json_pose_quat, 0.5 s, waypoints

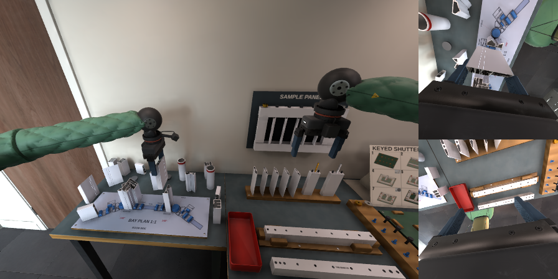R 596 -301 373, 0 0 -100, 0 -100 0, 110. L 657 260 244, 0 0 -100, -100 0 0, 74. Base. Camera 153 7 641, 89 6 -46, 7 -100 0
{"right": {"position": [0.596, -0.301, 0.373], "rotation": [0.001, 1.000, 0.000, -0.001], "gripper": 0.110}, "left": {"position": [0.657, 0.260, 0.244], "rotation": [0.000, -0.707, 0.708, 0.001], "gripper": 0.074}, "base": [0.000, 0.000, 0.000]}

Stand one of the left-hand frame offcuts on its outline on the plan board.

{"right": {"position": [0.595, -0.301, 0.373]}, "left": {"position": [0.656, 0.256, 0.162], "gripper": 0.066}}
